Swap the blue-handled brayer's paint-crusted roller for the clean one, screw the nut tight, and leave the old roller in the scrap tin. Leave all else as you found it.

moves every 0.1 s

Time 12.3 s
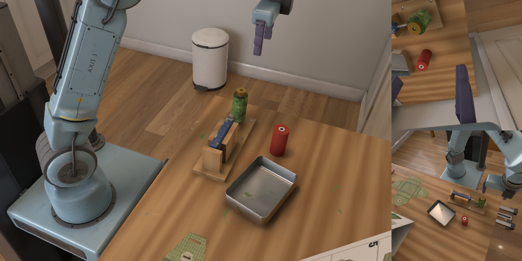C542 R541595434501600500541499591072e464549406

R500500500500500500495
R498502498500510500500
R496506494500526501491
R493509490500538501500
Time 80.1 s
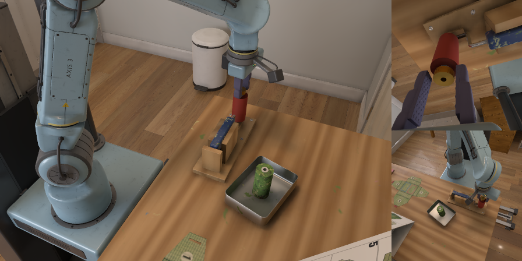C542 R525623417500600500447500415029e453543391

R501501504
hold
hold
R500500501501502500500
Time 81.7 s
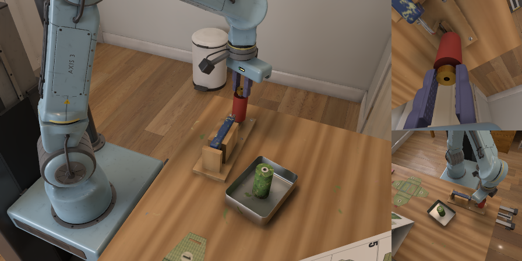C542 R525623422501600499441501581023e452544397

R504501503500551501500
R504501502500551500500
R504500501500552500500e501501509
R505500500501552500500
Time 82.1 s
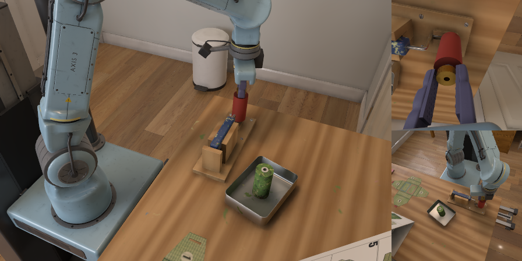C542 R527623423500600499514501599023e453544400

R505501499500552500500
R505501498500554500500
R504501497500554500500
R503500496500555500500
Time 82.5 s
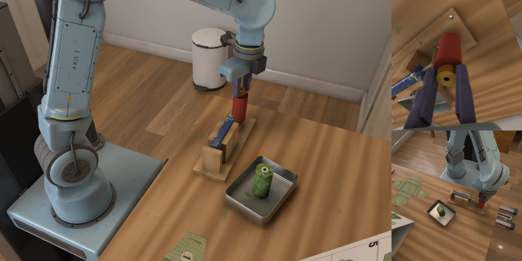C542 R529623422500600499581501558023e454545403

R502501495500554500500
R502501495500554499500
R500501494500553500500
R499501495500554500500
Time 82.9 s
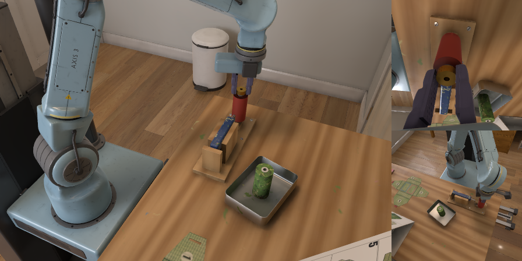C542 R530623420500600500598500482023e454545404

R498501495500554500500e496501508
R497501496500553500500
R497501497500545500500
R497501498500534500500
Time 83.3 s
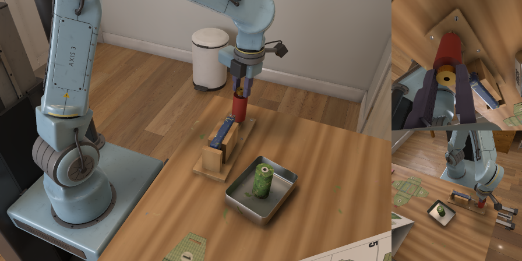C542 R529623418501600500561499421023e452545407

R498501499500520501500
R499501500500507501511
hold
hold
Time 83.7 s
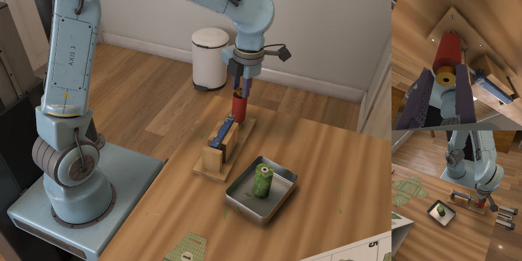C542 R528623418500600500552500414034e452546408

hold
hold
R502499499500491500500
R505498498501481500500
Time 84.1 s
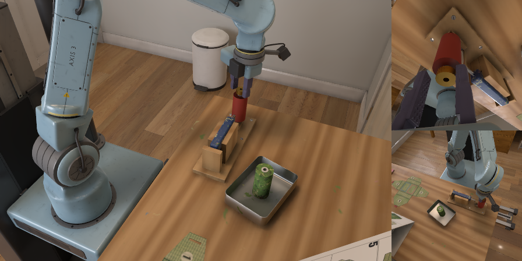C542 R529623418500600500560500420034e452546408

R506499499501467500500
R505500504500455500500
R503500507500448500500
R502500507501446500500
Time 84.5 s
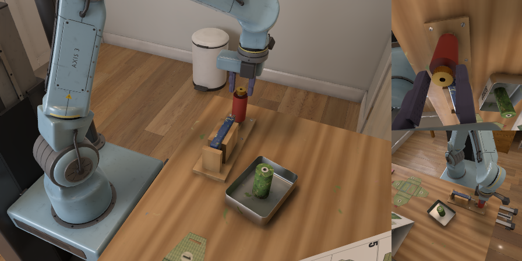C542 R531623419500600500597500475034e454546406

R501499507501446500500
R500500508500445500500
R498500507500445500500
R496500506500445500500
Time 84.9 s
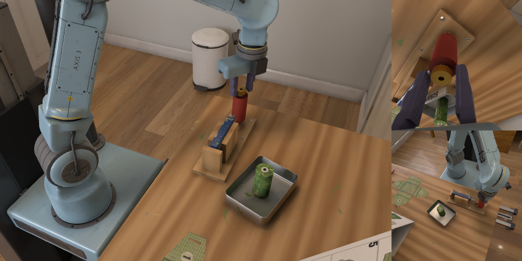C542 R530623422500600500583500555034e455546403

R494500505500446500500
R493500505500446501500
R493500504500445501500
R493500502501446500500
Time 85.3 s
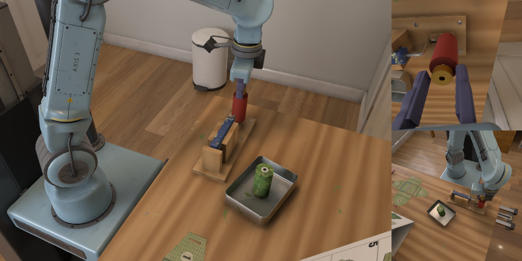C542 R527623424500600500517500599034e455545400

R493500500501448500500
R492500498500448500500
R493500498500449500500
R493500496501449500500
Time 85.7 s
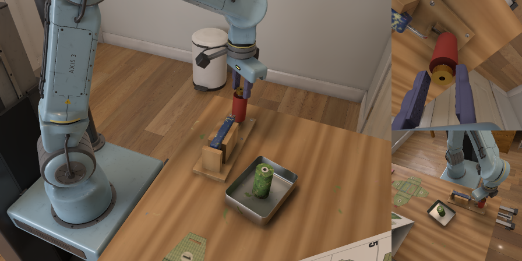C542 R524623424500600500443500582034e453544397

R494500495501450500500e494498497
R496500494500450500500
R497500494500451500500
R498500493500452500500
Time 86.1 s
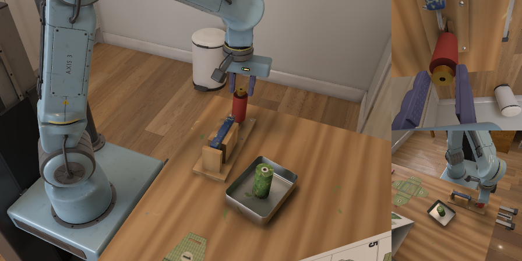C542 R523623421500600500402500522034e451543395

R499499493500452500500
R501500493501452500500
R502500493501452501500
R503500494500452500500
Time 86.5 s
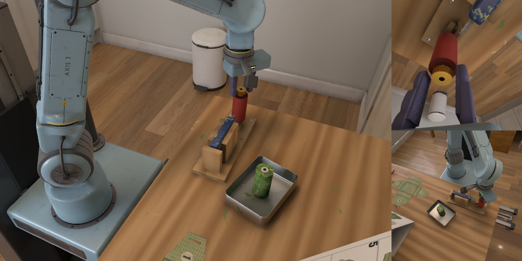C542 R523623418500600500413500451034e451543393

R504500495500456500500
R503500495501462500500
R503500497501473500500
R501500499500487500500
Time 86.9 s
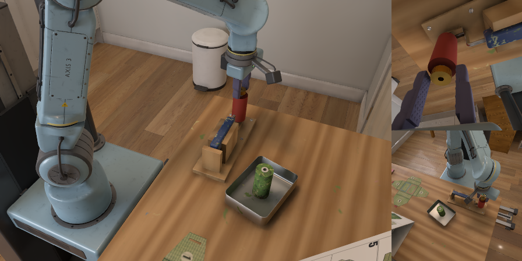C542 R524623416500600500446500416034e452543392

hold
R500500500
hold
R501500500500500500497
R503500503
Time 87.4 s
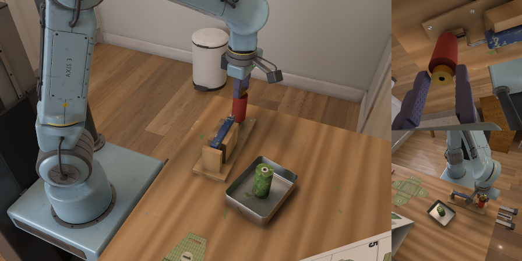C542 R525623417500600500447500415032e452543392

R503500504500500500466
R502500502
hold
hold
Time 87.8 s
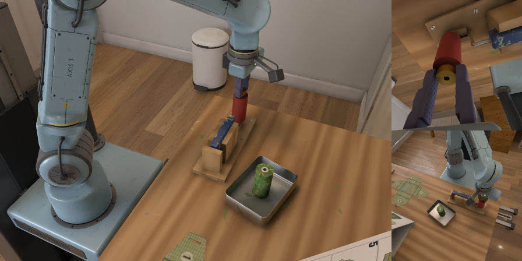C542 R525623417500600500447500415023e453543392

R499500500500507500500
R498500501500520500500
R498500503500532500500
R497500504499542500500
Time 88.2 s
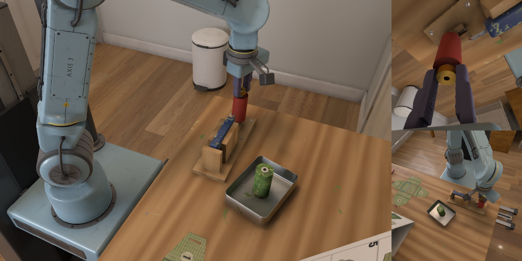C542 R525623418500600500421500439023e453543392

R497500504499548500500
R498500505500549500500
R499500505500549500500
R500500505500549500500
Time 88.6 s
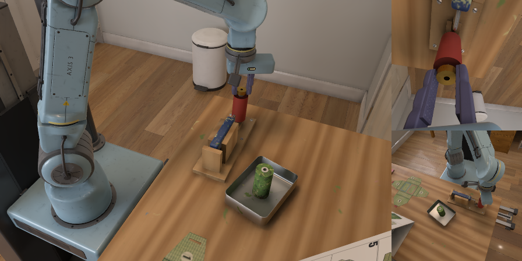C542 R524623420500600500400500508023e452543394

R501500505500549500500
R502500505500550500500e501501509
R503500504499551500500
R503500504499551500500
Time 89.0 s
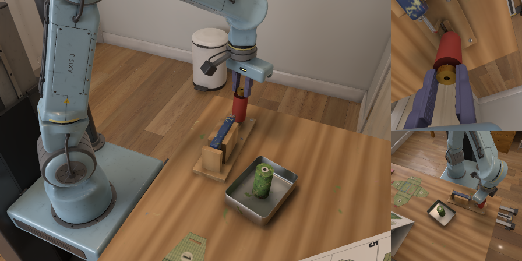C542 R525623422500600499433501574023e452544397

R504500503500551500500
R504500502500552500500
R505500501500552500500
R505501500500552500500
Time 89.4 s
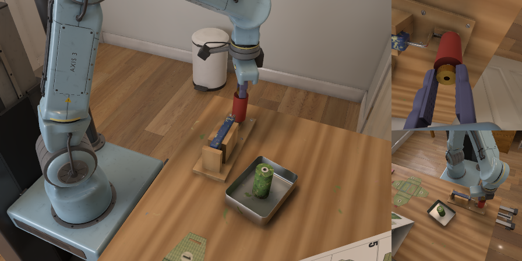C542 R527623423500600499505501600023e453544399

R505501499500553500500
R505501498500552500500
R504501497501554500500
R503501497501554500500
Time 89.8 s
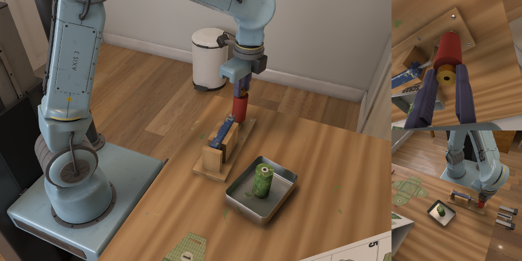C542 R529623422500600500575500566023e454545402

R503501496500554500500
R502501495500554500500e499501508
R501500494500554499500
R500500495499554499500
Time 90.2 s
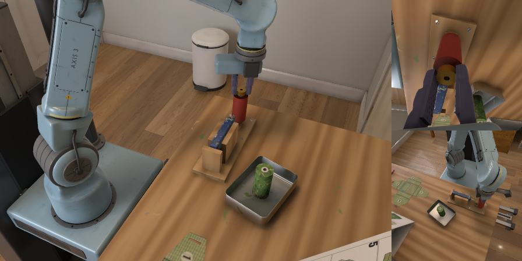C542 R530623420500600500600500491023e454545404

R499500495500553500500
R498501495500554500500
R497501496500549500500
R497500497500540500500
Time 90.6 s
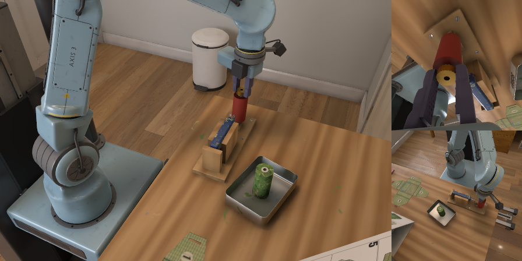C542 R529623418501600500566500425023e453545406

R497500498500528500500
R498501500500513500500
R499501500500503501511
hold
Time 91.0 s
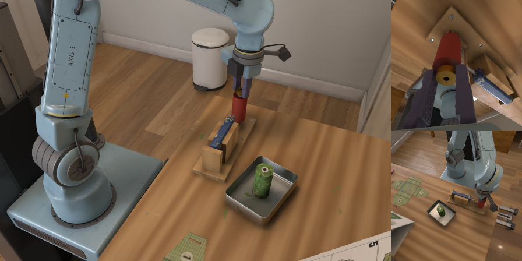C542 R528623417500600500552500414028e452545407

hold
hold
R502499500500495500500
R504499498500487500500
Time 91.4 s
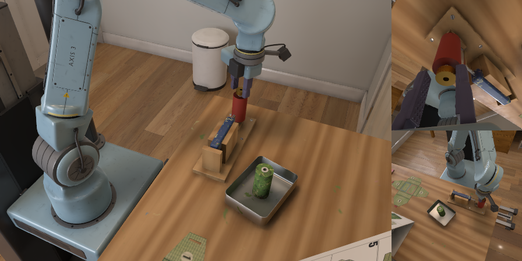C542 R529623417500600500556500417034e452545407

R505499498501474500500
R505499502501460500500
R505499506500450500500
R503500507500447500500
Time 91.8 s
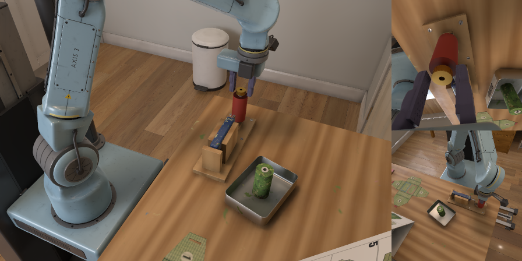C542 R531623419500600500594500465034e454546405

R502500507501446500500
R500500508501445500500
R499500508500445500500e501500499
R497500507500445500500
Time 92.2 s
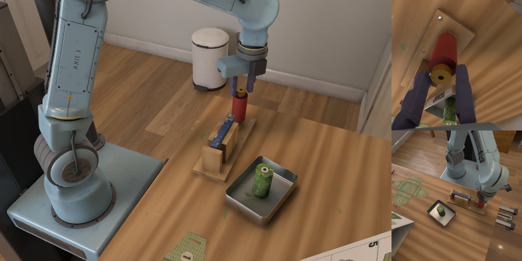C542 R531623422500600500589500546034e455546404

R495500506500445500500
R494500505500446500500
R493500505500446501500
R493500503500446501500
